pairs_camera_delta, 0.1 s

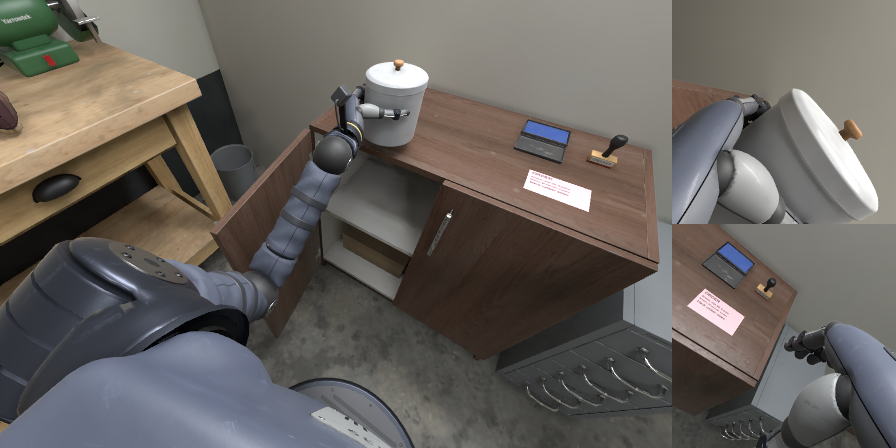R 459 -45 232, 0 62 78, 56 -65 51, 96, tips 15 -12 123, 21 106 124, 4 106 125, -13 107 122, -28 104 102. L 118 -281 611, 89 -36 29, 46 69 -55, 96, tips 17 15 120, 19 -117 117, 2 -118 118, -14 -117 115, -29 -110 99. Camera 1223, 0 -62 -78

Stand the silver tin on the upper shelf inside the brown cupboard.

R: position x=+0 y=+1 z=-1 rotation rx=+0.1 ry=+0.0 rz=+0.0 | L: position x=-10 y=+12 z=-15 rotation rx=+0.3 ry=+0.2 rz=-0.1 thumb thumb_x=+2 thumb_y=-31 thumb_z=+5 index index_x=+2 index_y=+13 index_z=+5 middle middle_x=+2 middle_y=+10 middle_z=+2 ring ring_x=+0 ring_y=+3 ring_z=+1 little little_x=+0 little_y=+0 little_z=+0
